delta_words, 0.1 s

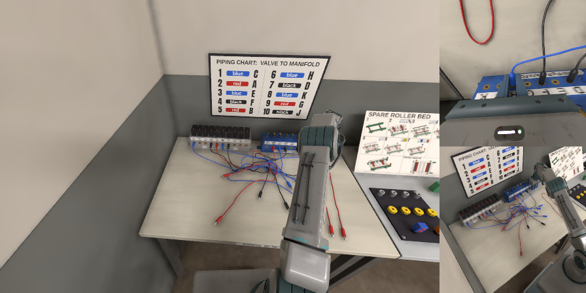R 478 654 705, 1 98 19, -100 0 8, 12. Base. Camera 706, 0 66 75, 100 0 0

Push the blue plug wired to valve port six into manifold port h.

R right 2 down 1 away 10 tipaway 1 close 12 B500500500
